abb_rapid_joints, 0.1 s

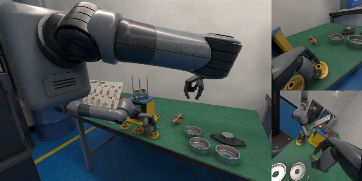R joints 45 63 -36 75 111 -89 -74, 571 -329 225, -9 1 -100, -1 100 1, 12, tips 17 26 124, 25 66 125, 6 43 74, -13 41 66. L joints 16 10 -66 88 -12 -51 83, 444 -151 27, -4 -40 -92, -100 9 0, 5, tips 16 -31 123, 25 -61 125, 6 -45 63, -13 -42 57. Torso joints 681. Base. Camera -94 -499 456, 74 61 -27, 62 -78 -8
T_ROB_R: MoveAbsJ [45.4,62.7,-36.5,75.1,110.9,-88.7,-73.5], vmax, fine, tool0;
T_ROB_R: g_MoveTo 12.1;
T_ROB_R: Set_thumb [17.1,26.0,123.6];
T_ROB_R: Set_index [25.2,65.7,124.7];
T_ROB_R: Set_middle [5.6,43.4,74.4];
T_ROB_R: Set_ring [-13.1,40.6,66.2];
T_ROB_L: MoveAbsJ [15.8,10.3,-66.2,88.0,-11.8,-51.3,83.2], vmax, fine, tool0;
T_ROB_L: g_MoveTo 5.3;
T_ROB_L: Set_thumb [16.5,-31.2,123.1];
T_ROB_L: Set_index [24.7,-60.8,124.7];
T_ROB_L: Set_middle [5.6,-45.3,63.3];
T_ROB_L: Set_ring [-13.5,-42.1,57.2];
Set_torso [680.7];
Set_base [0.0,0.0,0.0];

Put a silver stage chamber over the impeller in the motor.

T_ROB_R: MoveAbsJ [42.0,60.5,-36.9,72.0,108.0,-85.0,-80.2], vmax, fine, tool0;
T_ROB_R: g_MoveTo 12.5;
T_ROB_R: Set_thumb [17.1,26.1,123.6];
T_ROB_R: Set_index [25.0,65.1,124.6];
T_ROB_R: Set_middle [5.6,43.4,74.6];
T_ROB_R: Set_ring [-13.2,40.6,65.8];
T_ROB_L: g_MoveTo 0.0;
T_ROB_L: Set_thumb [20.1,-42.7,120.1];
T_ROB_L: Set_index [23.7,-47.8,119.7];
T_ROB_L: Set_middle [5.6,-45.3,63.2];
T_ROB_L: Set_ring [-13.4,-42.6,56.7];
